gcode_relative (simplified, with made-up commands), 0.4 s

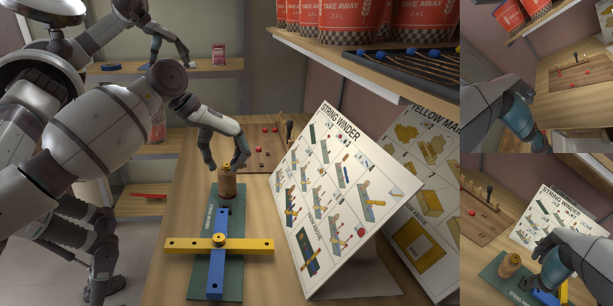R 497 -559 1047, 1 -1 -100, 93 -36 2, 35, tips 21 30 153, 34 85 155, 9 85 155. L 509 15 1203, 0 0 -100, -100 0 0, 119, tips 21 14 152, 30 -130 154, 6 -130 154. Camera 270 -1134 1406, 35 81 -47, 91 -41 -2

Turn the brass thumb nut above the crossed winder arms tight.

T1 G91 G1 X19.1 Y40.1 Z-3.6 A0.1 B0.4 C8.3 S34.8
T2 G91 G1 X0.0 Y0.1 Z0.0
